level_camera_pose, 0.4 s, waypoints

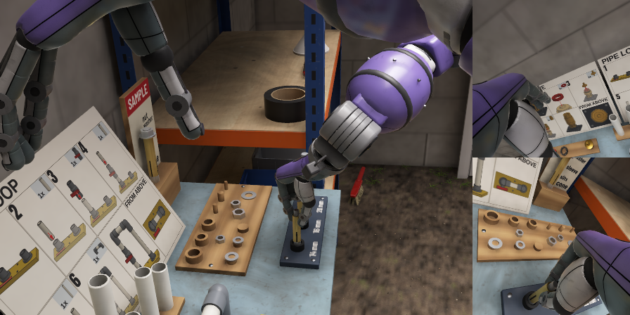R 69 527 788, 0 100 0, -62 0 78, 3, tips 16 33 124, 16 56 125, 7 45 63, -10 43 55. L -102 148 345, 0 100 0, 100 0 8, 96, tips 15 12 123, 21 -106 124, 4 -106 125, -13 -107 122. Base. Camera 597, -3 45 89, 100 7 0
R517632447500600500438500578003t500500500i500500500m500500500r500500500 L474537336500600500600500508096t500500500i500500500m500500500r500500500 B500500500

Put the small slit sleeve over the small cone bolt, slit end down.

R517632447500600500438500578022t500483503i499523503m499499505r500499503
